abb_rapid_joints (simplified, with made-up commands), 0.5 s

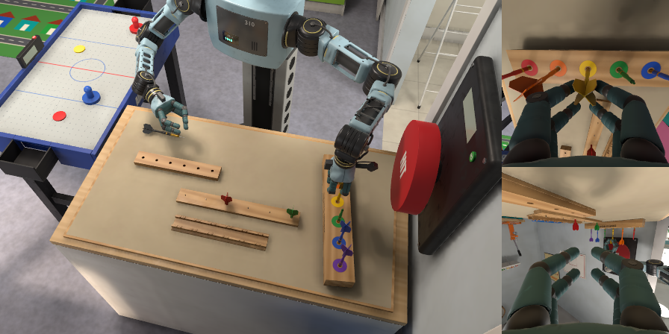R joints 8 45 -25 117 -76 38 30, 452 -51 121, 33 92 -19, -94 34 0, 15, tips 18 -16 131, 19 16 131, -19 16 131, -19 -16 131. L joints 78 78 -69 83 88 -102 -153, 446 501 147, -6 -3 -100, 92 39 -6, 17, tips 19 17 130, 19 -16 130, -19 -15 131, -19 14 131. Torso joints 641. Base. Camera 1136 592 1142, -51 -28 -81, -48 88 0
T_ROB_R: MoveAbsJ [7.7,45.2,-25.3,117.5,-75.9,38.4,30.2], v10, fine, tool0;
T_ROB_R: g_MoveTo 15.4;
T_ROB_R: Set_thumb [18.2,-15.7,131.3];
T_ROB_R: Set_index [18.6,15.9,131.3];
T_ROB_R: Set_middle [-18.6,16.4,131.4];
T_ROB_R: Set_ring [-18.6,-16.1,131.3];
T_ROB_L: MoveAbsJ [78.2,77.8,-68.9,82.6,87.9,-102.1,-152.6], v10, fine, tool0;
T_ROB_L: g_MoveTo 17.1;
T_ROB_L: Set_thumb [19.0,17.4,129.8];
T_ROB_L: Set_index [18.6,-15.8,130.4];
T_ROB_L: Set_middle [-18.6,-14.8,130.6];
T_ROB_L: Set_ring [-18.6,13.9,130.6];
Set_torso [640.9];
Set_base [0.0,0.0,0.0];

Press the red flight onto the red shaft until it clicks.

T_ROB_R: MoveAbsJ [7.7,45.2,-25.3,117.4,-75.9,38.4,30.1], v10, fine, tool0;
T_ROB_R: g_MoveTo 15.5;
T_ROB_R: Set_thumb [18.2,-15.8,131.3];
T_ROB_R: Set_index [18.6,16.0,131.4];
T_ROB_R: Set_middle [-18.6,16.3,131.6];
T_ROB_R: Set_ring [-18.6,-16.1,131.5];
T_ROB_L: MoveAbsJ [79.9,77.2,-67.9,82.0,87.7,-104.7,-152.6], v20, fine, tool0;
T_ROB_L: g_MoveTo 20.3;
T_ROB_L: Set_thumb [19.0,17.9,130.6];
T_ROB_L: Set_index [18.6,-18.7,130.5];
T_ROB_L: Set_middle [-18.6,-17.7,130.6];
T_ROB_L: Set_ring [-18.6,17.4,130.6];
Set_base [0.1,-0.1,0.0];
